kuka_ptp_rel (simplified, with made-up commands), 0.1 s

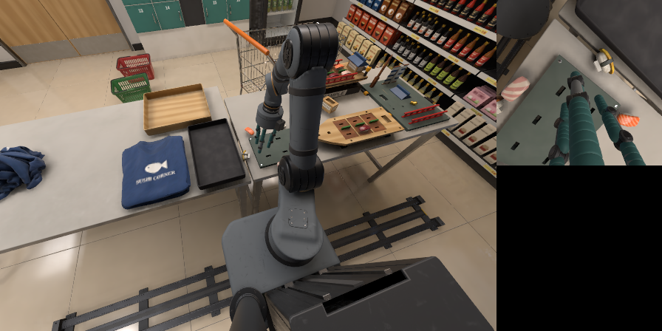R joints 26 -18 21 124 0 46 158, 477 -66 75, -7 14 -99, 12 98 13, 51. Torso joints 724. Base. Camera 6 148 727, 50 -16 -85, -30 -95 0

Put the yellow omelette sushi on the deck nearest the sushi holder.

PTP_REL {A1 -2.42, A2 -0.23, A3 3.17, A4 -3.73, A5 -2.00, A6 3.68, A7 0.40}
